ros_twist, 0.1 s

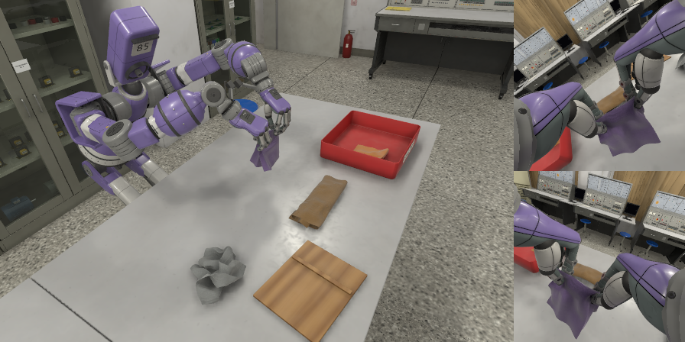R 695 4 1006, 2 34 -94, 100 5 4, 1, tips 16 35 125, 21 50 126, 4 51 125, -13 47 122. L 699 85 1007, 2 -7 -100, -99 15 -3, 0, tips 14 -36 125, 21 -50 126, 4 -51 126, -13 -47 122. Base. Camera 1171 -761 1543, -45 68 -59, 85 52 -4

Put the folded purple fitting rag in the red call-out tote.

right_twist: {linear: {x: 0.000, y: 0.000, z: 0.000}, angular: {x: 0.00, y: 0.00, z: 0.00}}
right_gripper: {position: 0.000}
right_thumb: {thumb_x: 0.000, thumb_y: 0.000, thumb_z: 0.000}
right_index: {index_x: 0.000, index_y: 0.000, index_z: 0.000}
right_middle: {middle_x: 0.000, middle_y: 0.000, middle_z: 0.000}
right_ring: {ring_x: 0.000, ring_y: 0.000, ring_z: 0.000}
left_twist: {linear: {x: 0.000, y: 0.000, z: 0.000}, angular: {x: 0.00, y: 0.00, z: 0.00}}
left_gripper: {position: 0.000}
left_thumb: {thumb_x: 0.000, thumb_y: 0.000, thumb_z: 0.000}
left_index: {index_x: 0.000, index_y: 0.000, index_z: 0.000}
left_middle: {middle_x: 0.000, middle_y: 0.000, middle_z: 0.000}
left_ring: {ring_x: 0.000, ring_y: 0.000, ring_z: 0.000}
cmd_vel: {linear: {x: 0.049, y: 0.135}, angular: {z: 0.00}}
